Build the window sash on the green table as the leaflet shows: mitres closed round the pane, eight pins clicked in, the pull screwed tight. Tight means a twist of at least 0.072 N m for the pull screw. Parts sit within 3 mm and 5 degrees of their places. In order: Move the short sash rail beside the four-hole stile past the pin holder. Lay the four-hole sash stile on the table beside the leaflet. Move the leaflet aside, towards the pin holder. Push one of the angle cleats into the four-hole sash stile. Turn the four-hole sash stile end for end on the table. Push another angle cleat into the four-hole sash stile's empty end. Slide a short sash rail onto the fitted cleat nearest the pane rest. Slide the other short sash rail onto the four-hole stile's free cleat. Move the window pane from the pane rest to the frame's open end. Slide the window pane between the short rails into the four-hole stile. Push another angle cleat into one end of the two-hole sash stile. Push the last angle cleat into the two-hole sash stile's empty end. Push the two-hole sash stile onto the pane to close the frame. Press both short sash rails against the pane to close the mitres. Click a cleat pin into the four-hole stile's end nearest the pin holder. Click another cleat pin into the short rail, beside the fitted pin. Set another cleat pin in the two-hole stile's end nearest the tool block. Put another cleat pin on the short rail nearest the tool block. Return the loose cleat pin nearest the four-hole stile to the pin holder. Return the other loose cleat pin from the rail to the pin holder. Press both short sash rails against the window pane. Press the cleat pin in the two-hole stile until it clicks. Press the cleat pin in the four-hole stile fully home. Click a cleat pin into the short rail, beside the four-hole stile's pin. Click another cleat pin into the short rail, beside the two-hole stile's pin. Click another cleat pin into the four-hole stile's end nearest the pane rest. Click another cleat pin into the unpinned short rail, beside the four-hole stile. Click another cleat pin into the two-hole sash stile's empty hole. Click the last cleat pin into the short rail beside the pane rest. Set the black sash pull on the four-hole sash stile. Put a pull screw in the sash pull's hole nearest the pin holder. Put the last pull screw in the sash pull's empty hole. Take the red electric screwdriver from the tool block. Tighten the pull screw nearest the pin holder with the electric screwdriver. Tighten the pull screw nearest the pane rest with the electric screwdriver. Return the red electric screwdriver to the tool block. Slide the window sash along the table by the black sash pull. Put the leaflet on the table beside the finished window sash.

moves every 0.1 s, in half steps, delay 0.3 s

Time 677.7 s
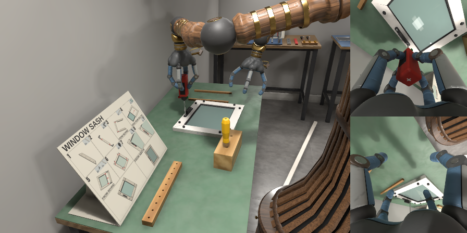C527 R596642605473595486472478407149t500416679i585500679m500584679r416500679e688535677 L506615557502600499597497476035t500527678i528501678m502472678r473498677e535538457

L502486498498504502500t498473483r537493474
L502482498t498473483i458507473m505540473
L502482496t498472483m504540473r537494474
Lt498472483i458506473
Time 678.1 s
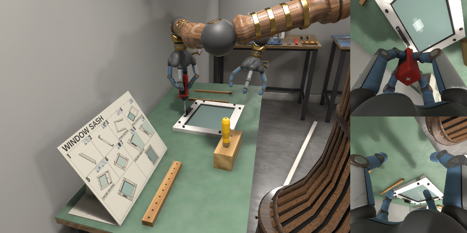C527 R595642605473595486472478407149t500416679i585500679m500584679r416500679e688535677 L506615556503600500598497481035t500527678i529503679m504472678r474497677e535539456

Lt498472483
Lt498472483i458505472m503540473r537495474
Lt498472483
Lt498472483r537496474
